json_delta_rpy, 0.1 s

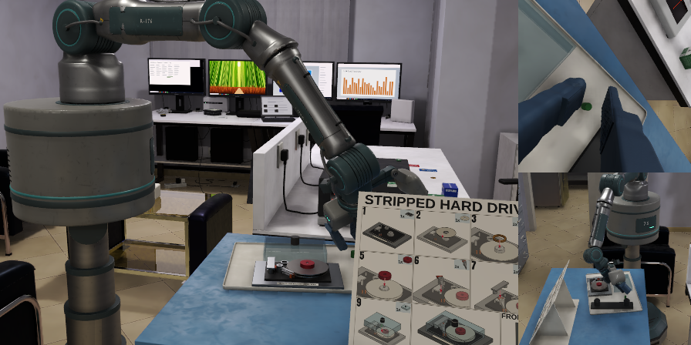R 559 -374 50, 34 56 -76, 92 -3 39, 24. Base. Camera -5 -1391 450, 31 92 -22, 95 -32 1

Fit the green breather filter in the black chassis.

{"arm": {"rotation": {"roll": 0.3, "pitch": 0.2, "yaw": -0.1}}}
